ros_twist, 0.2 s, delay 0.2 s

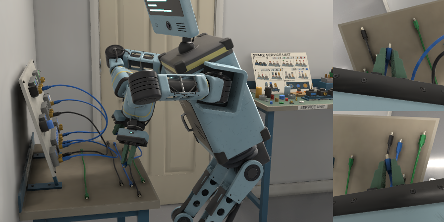R 378 -229 84, 36 -44 -82, -89 -41 -18, 13. L 396 232 100, 33 50 -80, 86 -52 3, 13. Base. Camera 611 1815 674, -22 -95 -23, -97 22 1

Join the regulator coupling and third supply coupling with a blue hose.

right_twist: {linear: {x: 0.022, y: 0.194, z: 0.032}, angular: {x: 0.31, y: -0.16, z: 0.61}}
right_gripper: {position: 0.000}
left_twist: {linear: {x: 0.086, y: -0.012, z: 0.135}, angular: {x: -0.16, y: -0.01, z: -0.62}}
left_gripper: {position: 0.000}
cmd_vel: {linear: {x: 0.000, y: 0.000}, angular: {z: 0.00}}
